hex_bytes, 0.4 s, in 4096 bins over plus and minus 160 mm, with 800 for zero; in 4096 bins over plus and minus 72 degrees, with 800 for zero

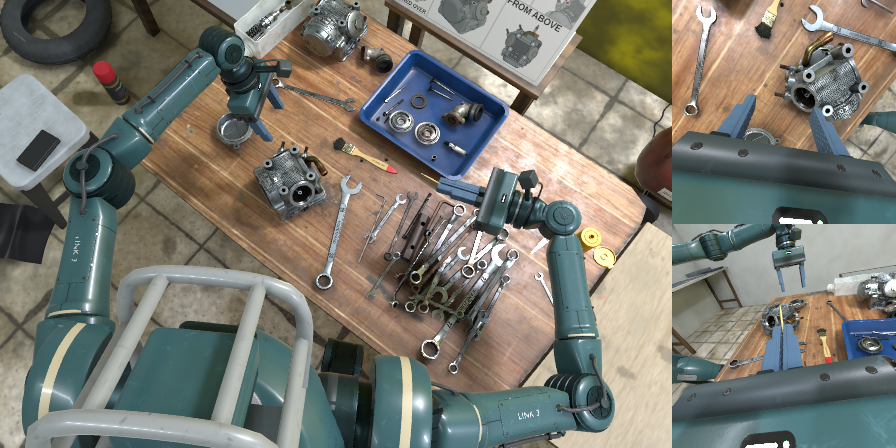R 214 889 369, -92 14 37, 37 -1 93, 1. L -117 950 539, 32 94 -14, -24 -6 -97, 70. Base. Camera 1098, 1 95 31, 100 -2 0

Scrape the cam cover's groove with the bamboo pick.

800800800800800800FFA35E6B87E284F6327B35E3800800800
